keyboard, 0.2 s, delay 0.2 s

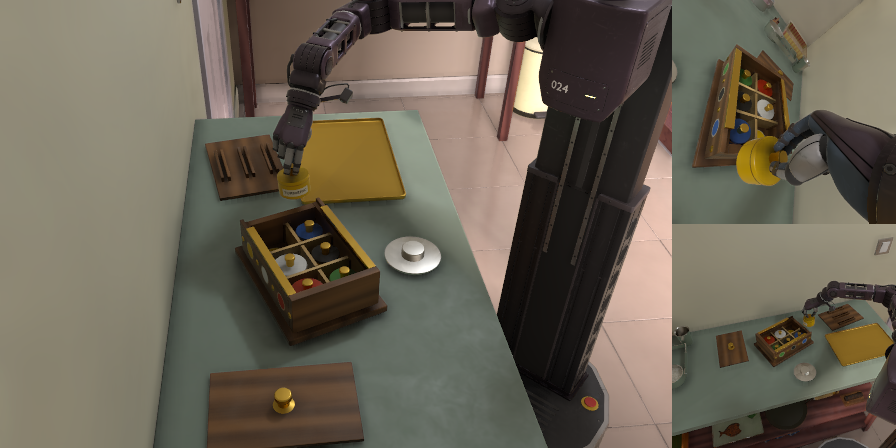R -78 744 1115, -18 98 4, -19 0 -98, 13, tips 12 27 104, 19 51 105, 5 54 105, -9 36 48, -18 34 44. Base. Camera 914, 0 62 78, 100 -1 0

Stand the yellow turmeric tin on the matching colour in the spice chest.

> a10 f4 s28 e1 x13 ring 0 0 -1 little 0 0 -1
